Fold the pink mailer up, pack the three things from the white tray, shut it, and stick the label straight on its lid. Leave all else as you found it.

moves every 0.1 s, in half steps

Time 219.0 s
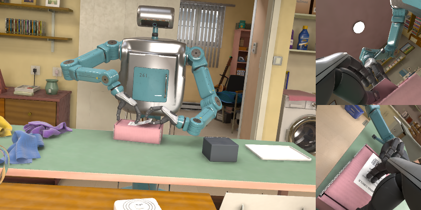C510 R469590645496600500599504486076t515501624i522593625m504591626e388539686 L496586640410542510542591496020t516471624i521436625m504436626e578572692

hold
Rm499507500 L500498500
L502496500
L502494500
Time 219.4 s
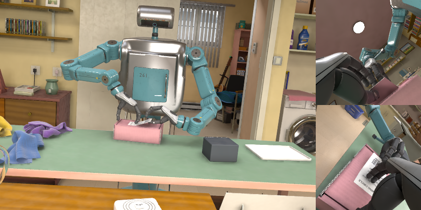C510 R469590645496600500599504486077t515501624i522593625m504592625e388539686 L496586640410542510542591496019t515470624i521436625m504436626e578572692

L502492498
L508492497t501500500
L518494497
L530494496t500501500
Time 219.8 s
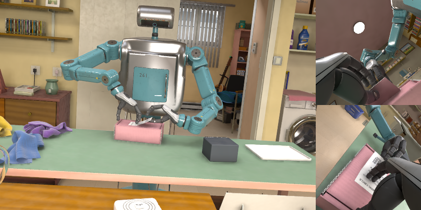C510 R469590644496600500599504486078t515501624i522593625m504595625e388539685 L497584640410542510542591495020t516470624i521436625m504436626e579571692

Rm500502501 L538494495e516498505
L548490495
R498506500m500501501 L556486494
R498492502 L556480494
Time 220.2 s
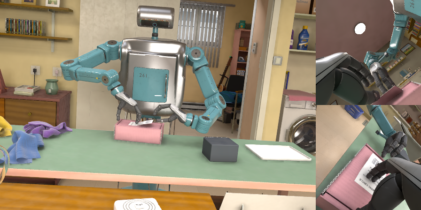C510 R469590644496600500599504486078t515501624i522593625m504595625e388539685 L507582639410542510542591496021t515471624i521436625m504436626e584570693

R502478500m500500501 L554476496500498498500
R530478496m500498500 L558470504499490490500
R556492494m500497499 L563468515499482480500
R546516497m500497499 L560470522500476476500
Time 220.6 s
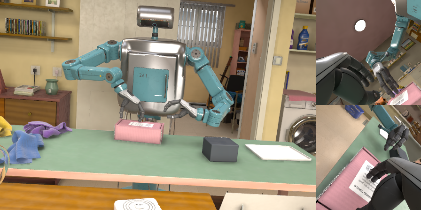C510 R475587644495600501599505486078t515501624i522593625m504594626e392538682 L519576639413549503549587498021t515471624i521436625m504436626e597565699

R520528499 L552472524500476476500
R502524500 L546474525500476476500
R498508500 L546476525502476478500
R496492500 L546478523504476478500
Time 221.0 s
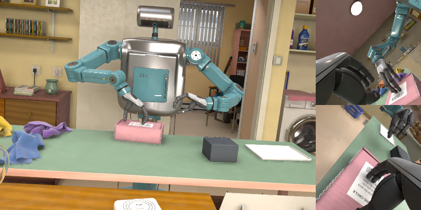C510 R478590644496600501599504486077t515501624i522593625m504592624e395540681 L530571644424564489563577509021t515471624i521436625m504436626e613554711

R502478496m500500501e499482492 L538478519505480480500e551436542
R526476476 L521486513503488488500
R547492460
R540516469
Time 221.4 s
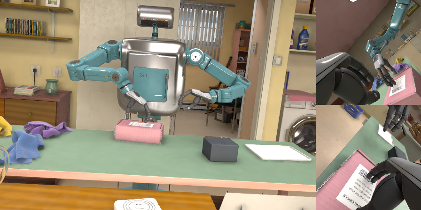C510 R482587640495600501599505486077t515501624i522593625m504592625e400538677 L535569647432571483569570517021t515471624i521436625m504436626e620545717

R515530487 L502500498
R500524500
R498508502
R498492500
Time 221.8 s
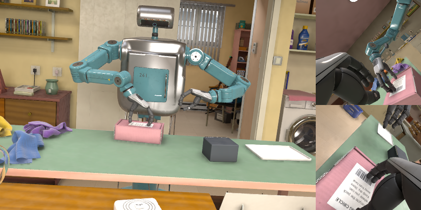C510 R484590638496600500599504485077t515501624i522593625m503592625e402540676 L536568647431571484569571517021t515471624i521436625m504436626e620545717

R498478506m501501501
R503478540
R507494570
R506516556
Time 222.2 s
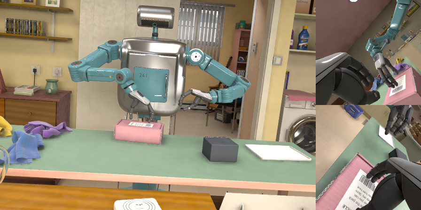C510 R485587645495600501599505486077t515501624i522593625m504593626e400539678 L536568646431571484569571517021t515471624i521436625m504436626e620546717

R502528522
R500524502
R500506498
R498478500
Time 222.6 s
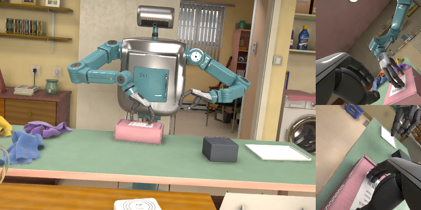C510 R486590648496600501599504486077t515501624i522593625m504592625e399541679 L536568646431571484569571517021t515471624i521436625m504436626e620546717

R492450501e489470491
R466430506500504500500e464460503
R435432517500508498500e438462527
R410448525500512498500e417466550
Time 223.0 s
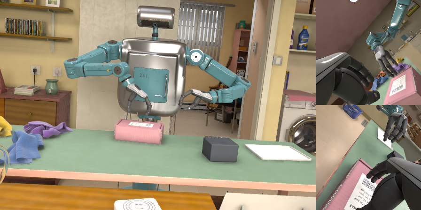C510 R479578649496600501598504483077t515501624i522593625m504593626e392535681 L536569646431571484569571517021t515471624i521436625m504436626e620546717

R396466528500514498500
R390476528500514496500
R390478528500514496500
R390478528500514498500
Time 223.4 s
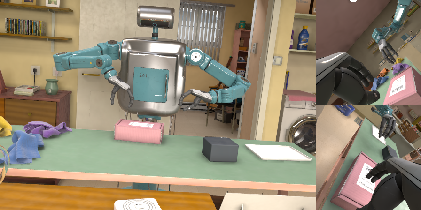C510 R457572655498600500596501473077t515501624i522593625m504593626e373529698 L536569646431571484569571517021t515471624i521436625m504436626e620546717

R394478528500514498500
R408480525500512498500
R427484519500510498500
R459492511
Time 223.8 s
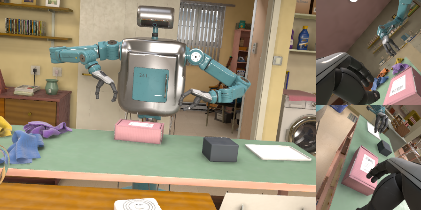C510 R437568661500600499593499464077t515501624i522593625m504593626e363521717 L536568646431571484569571517021t515471624i521436625m504436626e620546717

R484498503
hold
hold
hold
